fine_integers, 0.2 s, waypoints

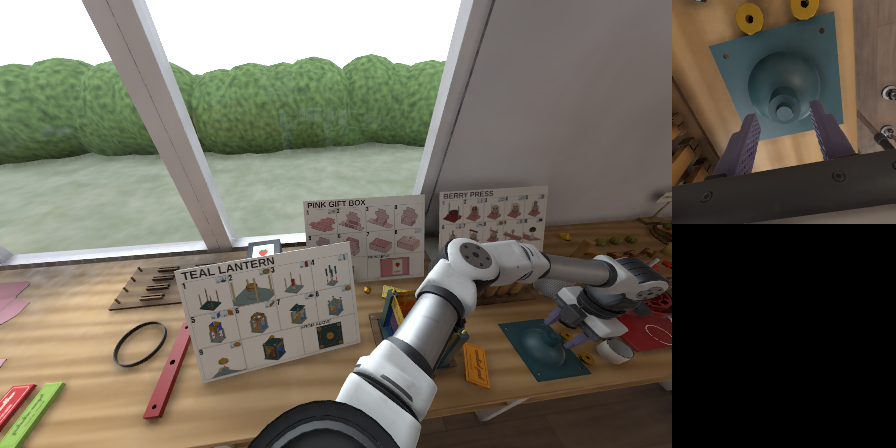R 458 -622 90, 0 0 -100, -100 2 0, 50. Base. Head -7 39. Camera 255 -10 674, 77 -9 -63, -12 -99 0
45783,-62181,9048,22015,-22409,-38,4985,0,0,0,-1219,6795

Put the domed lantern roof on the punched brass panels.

45850,-62206,7096,22006,-22407,-18,4985,-4,3,0,-1237,6792
